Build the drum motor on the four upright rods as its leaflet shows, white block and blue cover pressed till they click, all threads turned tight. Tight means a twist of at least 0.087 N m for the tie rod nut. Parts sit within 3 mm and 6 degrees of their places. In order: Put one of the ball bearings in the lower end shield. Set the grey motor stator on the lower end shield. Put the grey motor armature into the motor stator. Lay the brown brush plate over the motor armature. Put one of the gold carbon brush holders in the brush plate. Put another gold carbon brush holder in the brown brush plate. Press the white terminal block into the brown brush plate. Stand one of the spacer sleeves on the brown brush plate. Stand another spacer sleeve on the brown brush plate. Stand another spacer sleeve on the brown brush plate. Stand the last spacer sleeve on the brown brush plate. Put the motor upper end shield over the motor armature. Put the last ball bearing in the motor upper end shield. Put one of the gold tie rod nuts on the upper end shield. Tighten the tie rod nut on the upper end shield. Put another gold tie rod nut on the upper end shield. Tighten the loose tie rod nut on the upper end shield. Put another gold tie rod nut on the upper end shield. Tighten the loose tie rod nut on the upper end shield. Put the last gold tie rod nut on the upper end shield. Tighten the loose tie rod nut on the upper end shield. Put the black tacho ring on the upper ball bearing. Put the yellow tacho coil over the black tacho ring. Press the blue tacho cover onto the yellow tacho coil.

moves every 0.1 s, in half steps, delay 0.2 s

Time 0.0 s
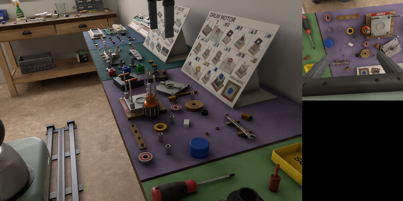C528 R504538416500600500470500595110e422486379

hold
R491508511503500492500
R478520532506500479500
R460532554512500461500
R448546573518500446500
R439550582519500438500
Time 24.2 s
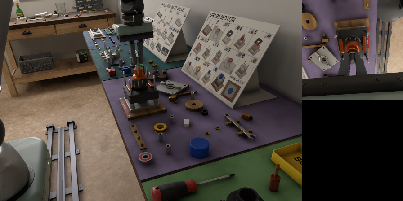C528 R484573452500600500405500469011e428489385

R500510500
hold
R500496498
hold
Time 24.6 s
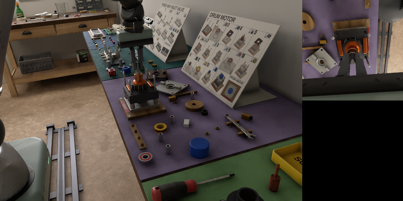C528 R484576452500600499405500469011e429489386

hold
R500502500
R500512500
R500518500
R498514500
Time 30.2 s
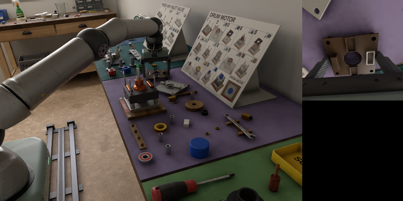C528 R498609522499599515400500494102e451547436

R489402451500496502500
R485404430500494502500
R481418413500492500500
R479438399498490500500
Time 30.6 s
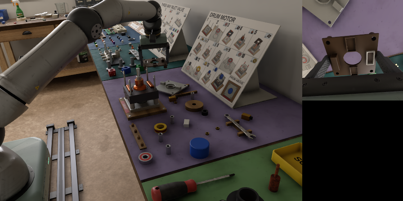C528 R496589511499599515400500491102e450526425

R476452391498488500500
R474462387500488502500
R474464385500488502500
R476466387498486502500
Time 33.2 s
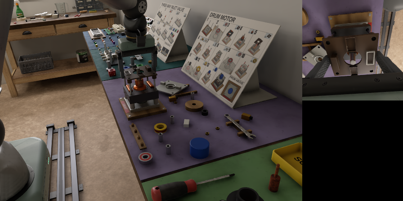C528 R483581453496599514405500469102e430489382

R500544500
R500534500
R500522500
hold
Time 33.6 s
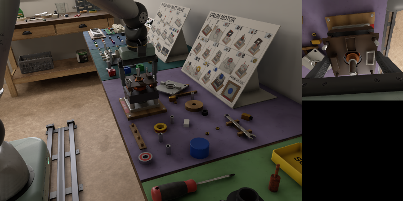C528 R483591453496599514405500469102e434491384

R500502500500500500510
hold
hold
hold
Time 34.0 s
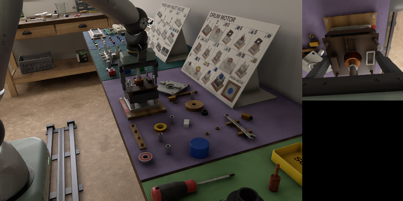C528 R483592453496599514405500469110e434491384

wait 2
R500474500
R502442498
R504414496
R517406494498496500500
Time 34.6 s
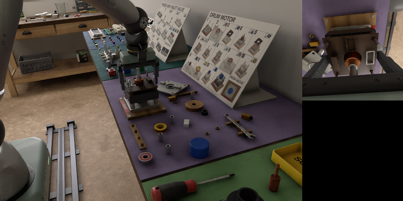C528 R483588453496599514405500469110e432490383

R550436481496490498500
R586480467496484496500
R605516461494482495500
R603536461494482495460
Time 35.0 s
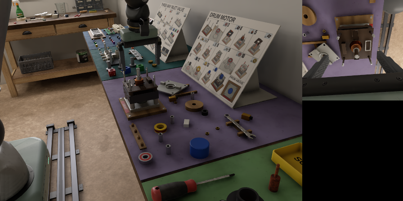C528 R491573450497599512407501464110e433490381

R603544463494482495460
R603542459494482495460
R603542461494482495460
R603542461494482495461
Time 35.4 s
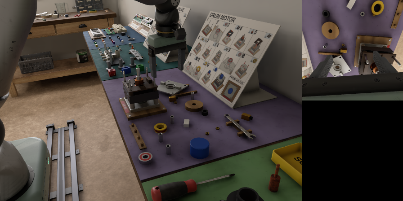C528 R514580441498600508413502451067e449499382

R603542461494482495500
R603542461494480495500
R603544461494480495500
R601542463494482495500
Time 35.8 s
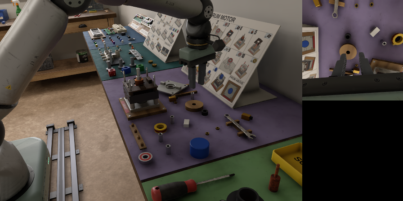C528 R537589432500600503421502439028e464513383

R601540463492482495500
R596538464494482495500
R575532474496486498500
R550522481496492498500
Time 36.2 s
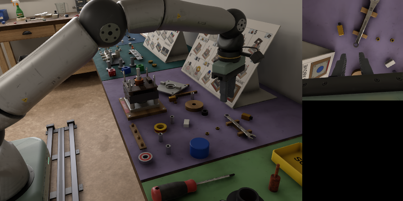C528 R559598423502600498430501428028e478534386

R525510493
R508502497
hold
hold
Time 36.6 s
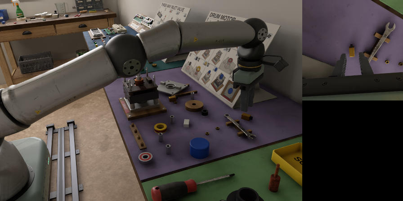C528 R569602420503600497434500425028e483545389

R500518502500502500500
R500536502500504500500
R502542502500504500500
R500534502
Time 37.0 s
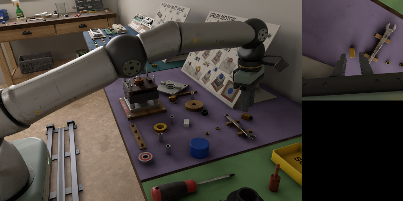C528 R569605420504600497434500425028e483545388

R500520502
R500506500
hold
hold
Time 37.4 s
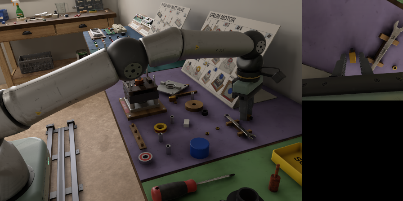C528 R569611420504600497433500426028e483546388

R500500500500500500472
hold
hold
hold
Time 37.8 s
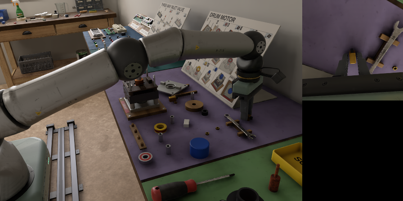C528 R569611420504600497433500426012e483546388

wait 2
R485478506500502500500
R466458514500506500500
R436446529500512500500
R411450543500516500500
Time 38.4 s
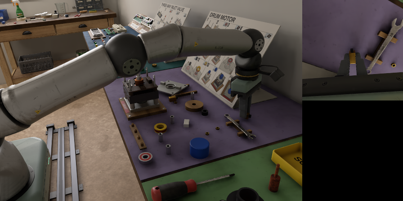C528 R565606422504600497431500428012e481539388

R396450547500516500500
R396452547500516502500
R396452547500518502500
R396452547500518502500
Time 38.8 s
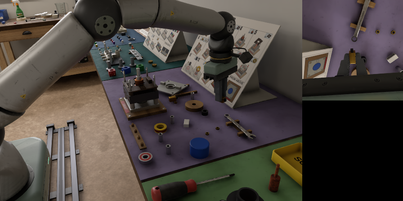C528 R544596432504600496423500437012e467517387

R396450547500516502500
R396452547500516502500
R396452547500518500500
R396452547500518500500
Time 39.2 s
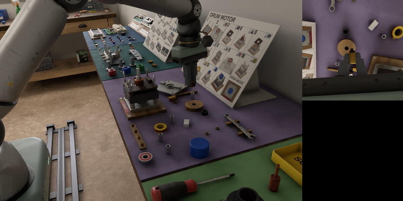C528 R521585442503600496415500447012e452503389

R398450547500518502500
R398452547500516502500
R400466547500516502500
R405486544500516502500
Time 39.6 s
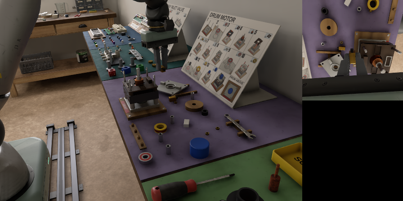C528 R498574453502600496409500460012e438495390

R428522534500512500500
R451550523500508500500
R475558511
R491550505
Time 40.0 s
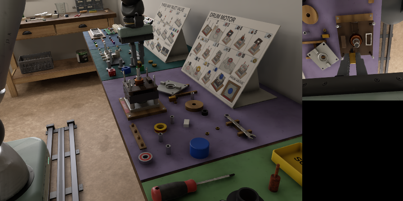C528 R482578460502600495405500469012e432492392

R498528502
R500508500500500500500
R500500500
hold
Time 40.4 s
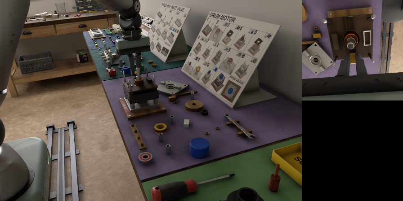C528 R481584461501600495405500469012e433493394

R500502500
R500508500
R500516500
R500518500
R502514500
